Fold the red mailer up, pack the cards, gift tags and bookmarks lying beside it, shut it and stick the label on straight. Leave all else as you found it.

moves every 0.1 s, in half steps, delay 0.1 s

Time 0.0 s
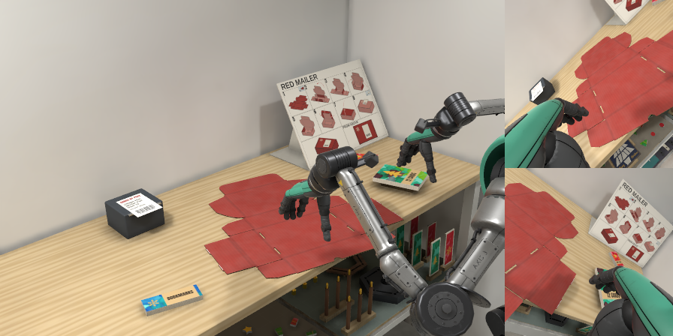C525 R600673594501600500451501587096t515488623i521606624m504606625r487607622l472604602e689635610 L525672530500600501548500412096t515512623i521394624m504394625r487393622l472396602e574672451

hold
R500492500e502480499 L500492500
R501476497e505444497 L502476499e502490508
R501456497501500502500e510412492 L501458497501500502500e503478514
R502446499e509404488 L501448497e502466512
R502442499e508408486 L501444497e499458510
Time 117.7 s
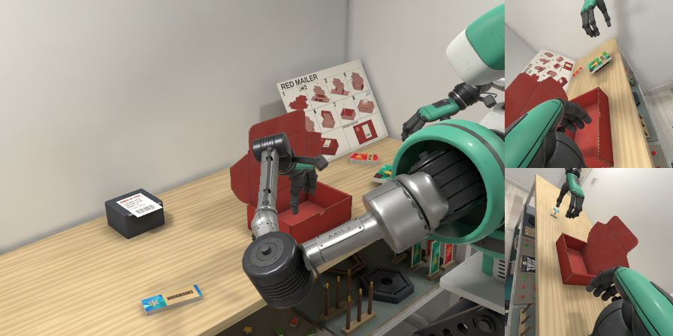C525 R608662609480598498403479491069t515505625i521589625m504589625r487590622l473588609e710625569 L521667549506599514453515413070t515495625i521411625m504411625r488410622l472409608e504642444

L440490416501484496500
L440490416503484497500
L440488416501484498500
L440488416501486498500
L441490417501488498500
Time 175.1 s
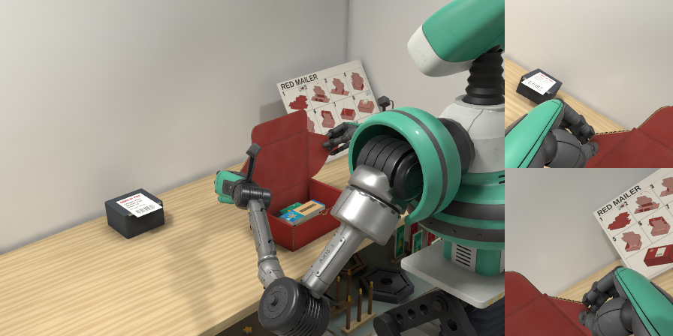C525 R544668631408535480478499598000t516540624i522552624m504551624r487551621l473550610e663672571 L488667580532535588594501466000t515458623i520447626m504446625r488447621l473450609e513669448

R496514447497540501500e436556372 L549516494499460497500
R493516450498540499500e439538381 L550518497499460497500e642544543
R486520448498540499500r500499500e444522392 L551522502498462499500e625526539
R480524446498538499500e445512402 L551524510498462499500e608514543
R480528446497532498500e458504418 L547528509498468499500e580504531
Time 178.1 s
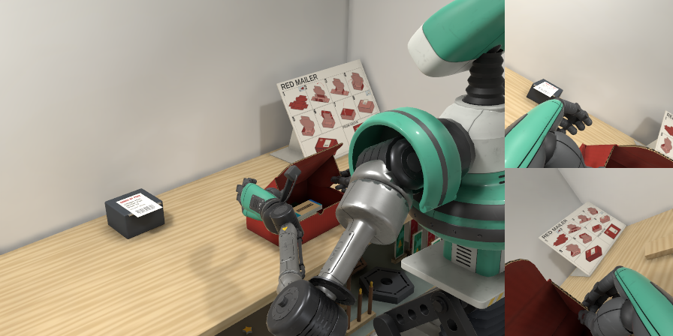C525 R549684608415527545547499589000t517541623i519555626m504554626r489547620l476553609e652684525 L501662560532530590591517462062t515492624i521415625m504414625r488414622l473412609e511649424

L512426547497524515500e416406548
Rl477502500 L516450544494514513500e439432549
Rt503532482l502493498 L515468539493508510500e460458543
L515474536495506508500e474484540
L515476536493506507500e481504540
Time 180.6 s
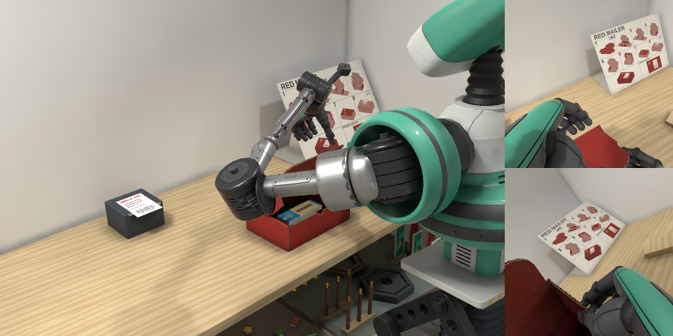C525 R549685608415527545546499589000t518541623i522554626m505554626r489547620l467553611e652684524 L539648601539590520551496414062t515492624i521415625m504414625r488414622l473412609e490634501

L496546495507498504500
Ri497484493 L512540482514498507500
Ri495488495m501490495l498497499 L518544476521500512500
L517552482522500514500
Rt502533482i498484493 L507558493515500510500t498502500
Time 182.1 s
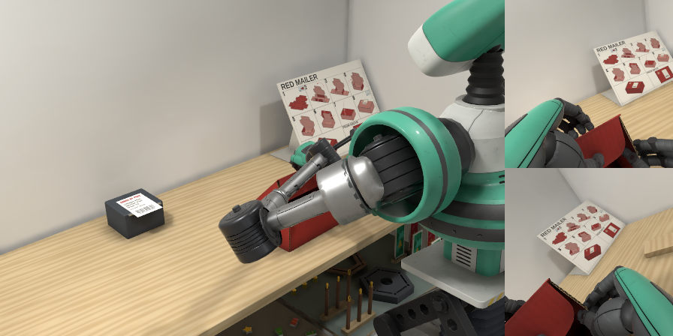C525 R549685608415527545546499589000t518541623i516554625m503553626r489546620l466554610e651684525 L537672602521584550548536420037t517477623i521427625m504423625r488425622l472424609e492649485

L496502502503500502500t498497500i500499500
L500500500495500497500t498499500i500497500m500499500r500498500l500498500
Rt499526487i500485493m501493496l499498500 L505494496488500492500t497503501i500496501r500496500l500496500
Rt499509497i499495498m501498499l499499500 L509490494483500489500t497511501i500490501m500493501r500489500l501492500
Rt499500500i499501500m500501500r500501500l500501500 L507488493479498488500t498513501i500490501m500492501r500489499l501492500
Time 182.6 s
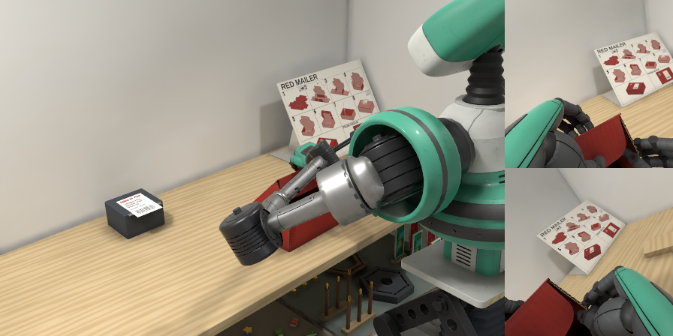C525 R549685608415528545547499589000t519541623i520554625m503553626r489546620l466554611e652684524 L537673602522584549548535420042t517480624i521425625m504423625r488425622l472423609e492649485

Rt500499500i499501500m500502500r500502500 L507486493476498486500t498512500i500492500l501494500
Rt499498500i499502500m499502500r500503500l500503500 L506484494477500487500t498508500
Ri499502500m500503500r500503500l500504499 L504488498485500490500t498504499r500499500l500497500
R501500498t499495500i500505500m500507500r500505500l502505499 L503496499l499497500
R507504493t498489500i501511500m501511500r499518502l503514499e513500502 Lt498499500
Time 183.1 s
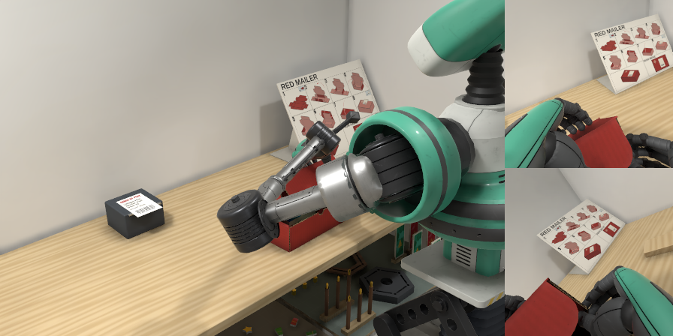C525 R549685608415528544546500589003t518538624i518557626m502556626r489548619l466557610e652684524 L539670599531589534552515416067t515496625i521414626m504415626r488414621l473414609e491646490

R516508487i502510500m501510500r499519502l504511499e526498505 L500500500t498498500
R520512484t498492500i502506500r499517501e532496506
R523512487t498498500i502500500m501501500r499511501l503501500e537494510 Lt498497500
R538504504t499495501i501504500m500504500r500507501l502505500e550492523 Lt499497500
R552498522500498500500t499494501i501505500m500505500l502506500e561488528 Lt499496500
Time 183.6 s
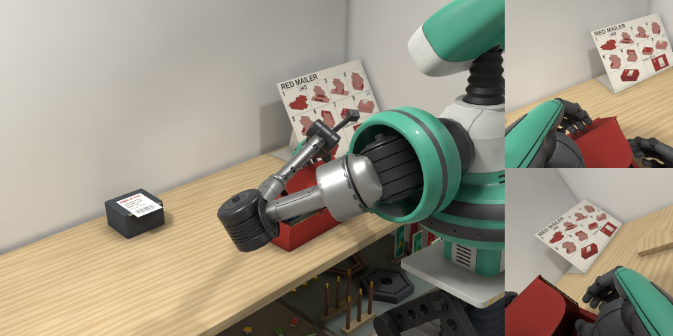C525 R553687605415528544546500589025t516527624i520567625m504567626r488569621l471570609e658683526 L539669599531589534552514416066t514496624i521414626m504415626r488414621l472411609e491646490

R538498533502484497500t500495500m500505500l501505500 Lt499496500
R514500533505472492500 Lt500495500i500501500m500501500r500505500l500503500
R499500535508466488500i500501500 Lt501492500i500503500m500503499r500506500l500506500
R494500534506464487500t500498500i500502500m500501500l500501500
R494500532505464489500t500496500i500503500m500503500r500503500l500503500 Lt500494500i500503500m500503500r500501500l500504499
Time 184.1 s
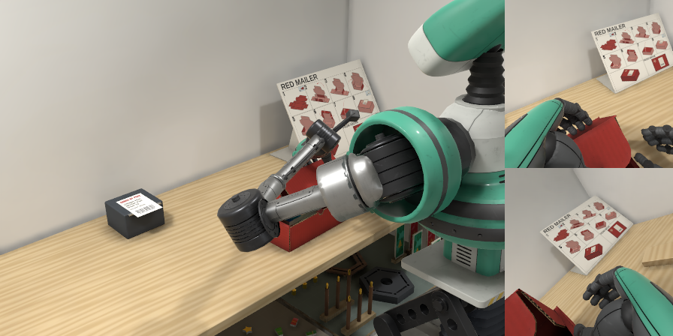C525 R559688611410530531531495595035t515522624i521572626m504572626r488573622l473575609e672679539 L539669599531589534552514416062t515492624i521415626m504415625r488416621l473415610e491646490

R495500530505464489500i500503500m500503500 Lm500503500l500503500
R495500530507464490500 Lt499498500l500503500
R495500533507464490500 Lt499499500
R494500534506464487500
R494500532506464487500 Lt499500500i500499500m500502500
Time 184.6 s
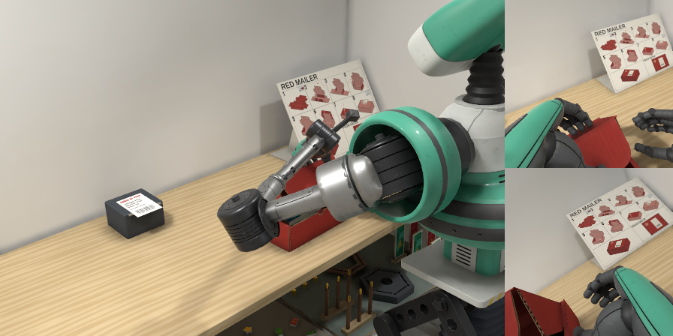C525 R557688618407538503498488599042t515518624i521575626m504575626r488576622l473578609e681669562 L539669600531589534552514416057t515490624i521418626m504416625r488416621l473420609e491646490

R494500532506464487500
R490502529507464490500t500498500i500502500m500502500r500502500l500502500
R486504529507464490500t500497500i500503500m500503500r500503500l500503500
R479508525505466489500
R476508522506466487500
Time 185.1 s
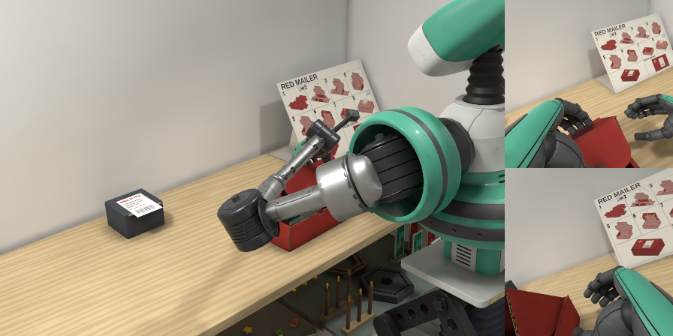C525 R555690625415547476466484592045t515517624i521577626m504577626r488578622l473580609e680651584 L539669600531589534552514416058t515490624i521417626m504417625r488416621l473421609e491646490

R474508521506464487500 Lt499500500
R476508522508464488500
R474508521508464488500
R472510520506464487500
R472508520506466487500
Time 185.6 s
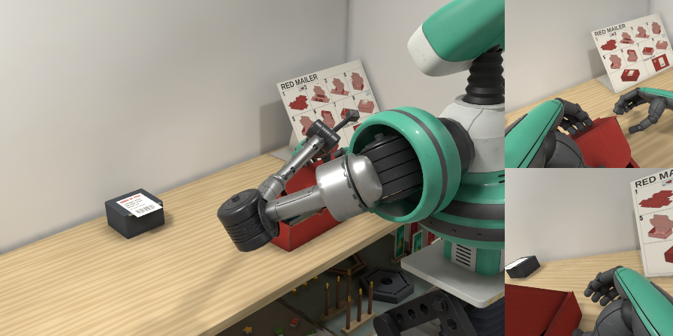C525 R549692630431556455437483576048t515515624i521578626m504578626r488579622l473581609e666635599 L539669600531589534552514416059t515490624i521417626m504417625r488416621l473421609e491646490

R472510520508466488500
R471510519508464488500
R471510519508464488500
R472508517508466488500
R473508516513476487500
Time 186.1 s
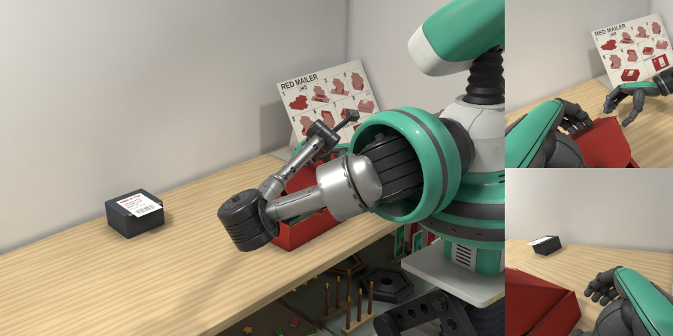C525 R542695635454565440415487551048t515515624i521578626m504578626r488579622l473581609e642632603 L539669600531589534552514416059t515491624i521417626m504417625r488416621l473421609e491646490

R476506515520486487500
R486502510515494491500
R495500504
hold
hold
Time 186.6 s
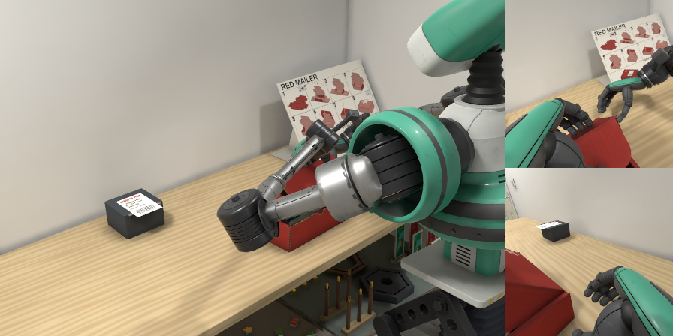C525 R538697637468575442408490538048t515515624i521578626m504578626r488579622l473581609e628632602 L539669600531589534552514416059t515491624i521417626m504417625r488416621l473421609e491646490

R497500501502500501500
R491502496504500501500
R469510477502498501500
R453516459498496499500
R464516460496496499500
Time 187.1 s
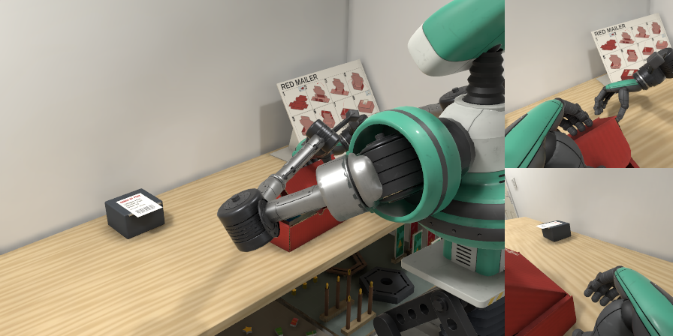C525 R534698634468575442408489537048t515515624i521578626m504578626r488579622l473581609e627632601 L539669600531589534552514416059t515491624i521417626m504417625r488416621l473421609e491646490

R490508475496496499500 L498500499502500501500t499498500i500501500
R507504483494494501500 L499504502508500506500t499493500i500503500m500503500r500501500
R505502484494494501500 L499510502515498510500t499492500
R502502489497496501500 L497512501520498513500i500503500m500503500l500501500e501514484
L497514501522498514500t499493500i500503500m500504500r500501500l500502500e503516481
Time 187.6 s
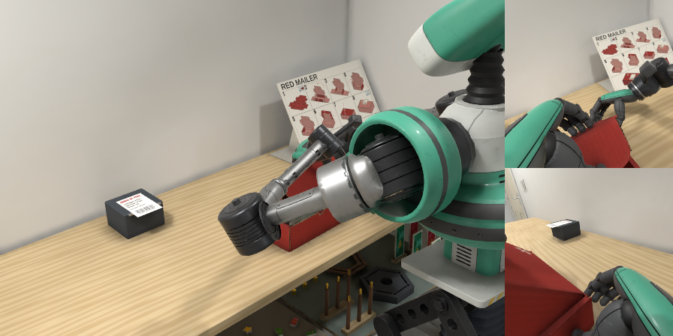C525 R532700628471573438406490533048t515515624i521578626m504578626r488579622l473581609e624634600 L539670600527588540552522417053t515487624i521419626m504418625r488417621l473421609e492647489

L496514502524498514500i500504499m500505499l500503500e507520478
L497516501524500514500t499494499i500504499m500506499l500503500
L499520497525500516500i500503499l500503500
L502522494527500518500t499495499i500503500m500504500r500501500l500503500
L507528490531500518500i500503500m500504500
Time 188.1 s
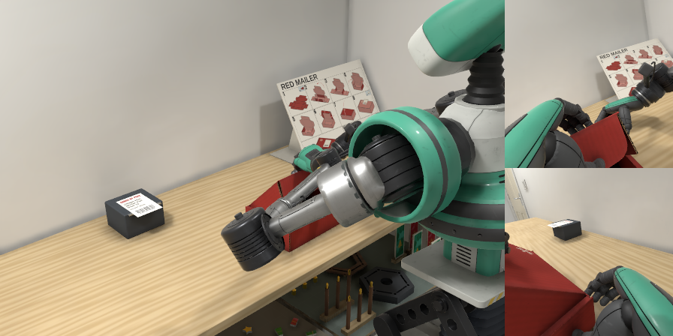C525 R532700628471573438406490533048t515515624i521578626m504578626r488579622l473581609e624634600 L538673600515580558547546425043t516481624i521424625m504423625r488418621l473425609e493652483

L509534487531500518500t498496500i500504500l500502500
L510534488520500513500m500504500l500502500
L509528489508500505500
L507524493500500500500
L507524493495500497500t499495499i500503500r500501500l500501500e501502498
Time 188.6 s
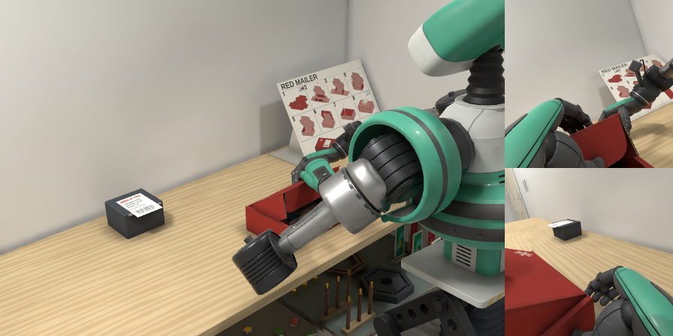C525 R532700628471573438406490533048t515515624i521578626m504578626r488579622l473581609e624634600 L540679598507570571542563434041t515481624i521425625m504425625r488419622l473427609e498660476

L507524493488500492500e495496504
L506522494485500490500
L505514496488500492500i500501500m500505499
L501508498t499496500r500501500
Rt501501500 Lt501495500m500504500
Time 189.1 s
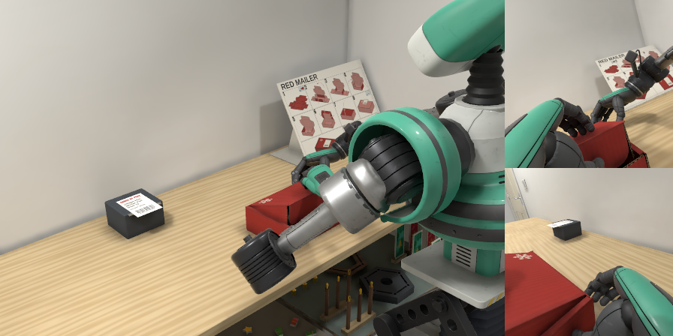C525 R532700628471573438406490533048t515515624i521578626m504578626r488579622l473581609e625634600 L542683596511575566545555430040t515481624i521428625m504424625r488420622l473428609e498660476

hold
L500504500497500498500t501496500m500503500
L503504502492500495500t500499500m500501500
L506504502484500492500t499500500m500500499r500499500l500499500
L507502500479500488500t499500500i500499500m500499500r500498500
